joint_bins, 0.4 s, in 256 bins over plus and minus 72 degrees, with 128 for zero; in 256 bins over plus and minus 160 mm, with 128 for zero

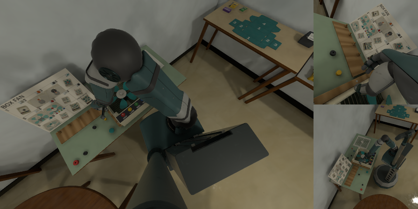R joints -54 30 125 -12 -1, 343 410 891, 0 0 -100, 59 81 0, 40, tips 15 20 124, 24 74 125, 6 75 125. Torso joints 647. Base. Camera -8 152 1573, 34 -13 -93, -37 -93 0

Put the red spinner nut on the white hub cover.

110 135 115 134 128 107 128 128 128 128 128 128 128 128 128 128 128 128 128
